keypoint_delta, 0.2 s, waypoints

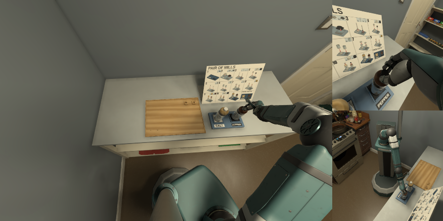R 519 703 396, -18 92 33, 87 -1 50, 20, tips 15 28 125, 24 63 125, 6 63 125. Base. Head 62 62. Camera 885, 0 88 47, 100 0 0

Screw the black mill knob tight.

R492493523516513443514513467t500496500i500504500m500505500 B500500500
